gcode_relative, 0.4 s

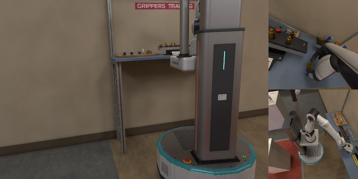R 565 -186 876, 2 0 -100, 99 -16 1, 18, tips 31 37 177, 30 95 178, 8 57 91, -14 54 84, -30 54 77. Base. Camera -1214 513 934, 98 -4 -21, -5 -100 -5

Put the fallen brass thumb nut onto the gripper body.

G91 G1 X-0.1 Y-0.7 Z-3.3 A0.0 B0.0 C0.0 S17.6
M100 (thumb) 1.5 0.6 0.0
M100 (index) 0.5 -3.5 0.0
